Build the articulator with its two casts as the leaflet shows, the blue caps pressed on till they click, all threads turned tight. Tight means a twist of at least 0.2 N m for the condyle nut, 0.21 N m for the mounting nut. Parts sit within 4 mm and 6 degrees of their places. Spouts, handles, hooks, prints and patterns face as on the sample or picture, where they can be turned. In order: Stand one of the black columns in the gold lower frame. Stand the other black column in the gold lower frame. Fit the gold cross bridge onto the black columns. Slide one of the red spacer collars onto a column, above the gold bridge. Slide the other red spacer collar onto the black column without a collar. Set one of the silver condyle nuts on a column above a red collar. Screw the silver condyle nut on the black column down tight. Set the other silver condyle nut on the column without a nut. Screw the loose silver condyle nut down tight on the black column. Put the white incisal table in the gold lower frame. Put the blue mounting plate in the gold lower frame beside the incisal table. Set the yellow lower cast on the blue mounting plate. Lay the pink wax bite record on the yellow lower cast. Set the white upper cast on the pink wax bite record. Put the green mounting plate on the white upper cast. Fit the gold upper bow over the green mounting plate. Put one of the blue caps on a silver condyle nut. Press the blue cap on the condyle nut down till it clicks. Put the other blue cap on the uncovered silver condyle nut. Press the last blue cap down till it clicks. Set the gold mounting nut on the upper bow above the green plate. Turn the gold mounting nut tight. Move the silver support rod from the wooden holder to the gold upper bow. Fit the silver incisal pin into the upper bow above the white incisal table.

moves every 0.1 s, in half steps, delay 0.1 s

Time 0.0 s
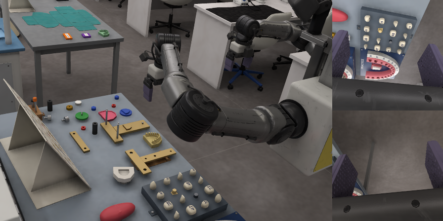C531 R596658612500600500584500555094e671624644 L515653524500600500584500555094e532621445

hold
B501500502
B503500506
B506500513
B510500519
B514499526
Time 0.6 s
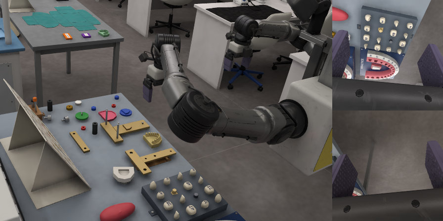C531 R594658612500600500583500556094e668624645 L514653522500600500583500556094e533621444

B518499533
B522499539
B526498545
B530496550
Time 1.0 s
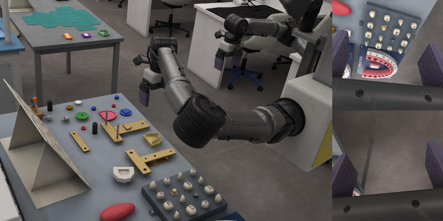C531 R583658611500600500577500564094e653624651 L511653515500600500577500564094e536621439

B534495556
B538493560
B541490565
B545487570
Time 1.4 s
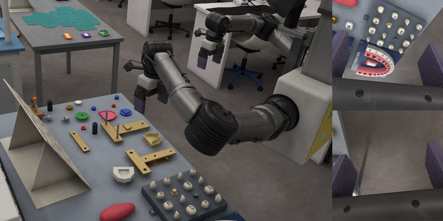C531 R563658610500600500566500575094e626624660 L507653504500600500566500575094e544621433

B549484574
B552480578
B554475581
B555471584
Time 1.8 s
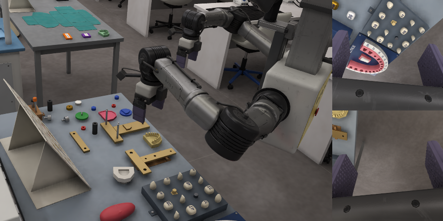C531 R538658608500600500549500587094e589624671 L506653493500600500549500587094e557621431

B556467586
B555462587
B554457589
B552453590
